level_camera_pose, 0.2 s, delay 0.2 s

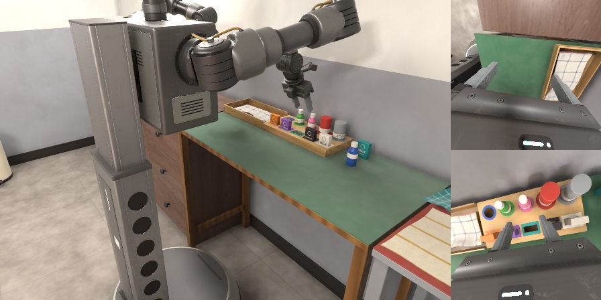R 300 408 1201, 38 88 28, 59 0 -81, 54. L -75 380 1447, 1 100 0, 88 0 47, 110. Base. Camera 547, -1 44 90, 100 2 0
R575602550538588528559500419054 L481595612501600500588500547110 B500500500

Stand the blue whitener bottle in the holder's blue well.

R583602525538589527558500419054
